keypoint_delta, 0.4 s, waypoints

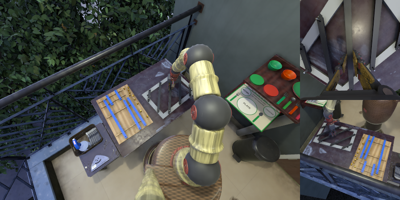R 192 1006 597, 0 100 1, -99 0 10, 20. Base. Camera 1682, 0 91 42, 100 0 0

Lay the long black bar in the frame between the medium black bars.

R500501501493501499508501497 B500500500
